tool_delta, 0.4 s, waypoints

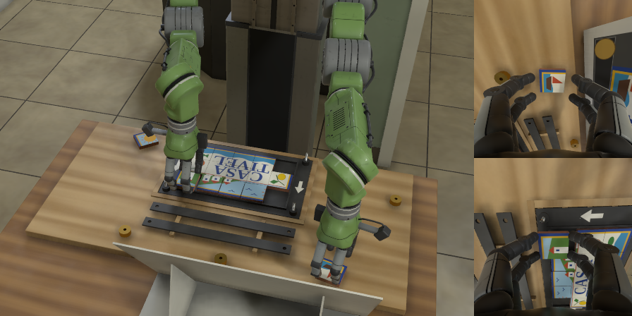R -109 949 1000, 0 100 0, 25 0 97, 45, tips 18 -29 146, 18 32 146, -18 32 146, -18 -30 146. L 195 946 760, 0 100 0, -44 0 -90, 56, tips 18 36 146, 18 -36 146, -18 -37 146, -18 36 146. Base. Camera 1004, 0 66 75, 100 -1 0

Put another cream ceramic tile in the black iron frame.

R501499503500500498485t500508498i500488497m500489498r500510498 L500500517500500500499i500500500m500500500r500500500 B500500500
